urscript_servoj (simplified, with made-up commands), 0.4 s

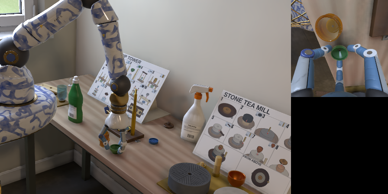R joints 29 45 -16 121 36 19 -35, 332 -262 723, -1 0 -100, 77 -64 -1, 46, tips 0 -31 146, 27 16 146, -26 16 147. Torso joints 495. Base. Camera -466 -1227 1441, 64 67 -37, 74 -67 8
servoj([0.5120, 0.7771, -0.2869, 2.1144, 0.6196, 0.3392, -0.6136])
rq_move(173)
set_thumb([0.000, -0.031, 0.146])
set_index([0.027, 0.016, 0.146])
set_middle([-0.026, 0.016, 0.147])
set_torso([0.495])
set_base([0.000, 0.000, 0.0000])

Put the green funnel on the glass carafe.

rq_move(207)
set_thumb([0.000, -0.021, 0.144])
set_index([0.017, 0.009, 0.144])
set_middle([-0.016, 0.009, 0.143])
